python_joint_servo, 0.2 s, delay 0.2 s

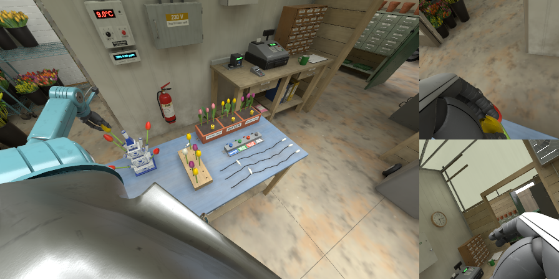R joints 96 50 -38 126 -127 79 -61, 435 -153 854, 57 79 -22, 81 -51 28, 96, tips 15 -12 123, 21 106 124, 4 106 125. L joints -23 52 55 77 39 -86 75, 210 751 300, 36 -22 -91, 34 -87 35, 20, tips 16 -30 124, 21 -64 125, 4 -67 125. Torso joints 521. Base. Head 34 49. Camera 83 44 776, 55 37 -75, 56 -83 0
right.servo_j([1.668, 0.875, -0.658, 2.197, -2.208, 1.372, -1.072])
right.gripper.move(0.096)
right.move_thumb(0.015, -0.012, 0.123)
right.move_index(0.021, 0.106, 0.124)
right.move_middle(0.004, 0.106, 0.125)
left.servo_j([-0.397, 0.916, 0.951, 1.349, 0.673, -1.494, 1.311])
left.gripper.move(0.020)
left.move_thumb(0.016, -0.030, 0.124)
left.move_index(0.021, -0.064, 0.125)
left.move_middle(0.004, -0.067, 0.125)
torso.move(0.521)
base.move(0.000, 0.000, 0.000)
head.move(0.599, 0.849)

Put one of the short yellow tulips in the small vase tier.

left.servo_j([-0.396, 0.916, 0.950, 1.348, 0.673, -1.494, 1.311])
left.gripper.move(0.028)
left.move_thumb(0.015, -0.025, 0.124)
left.move_index(0.021, -0.067, 0.125)
left.move_middle(0.004, -0.070, 0.125)
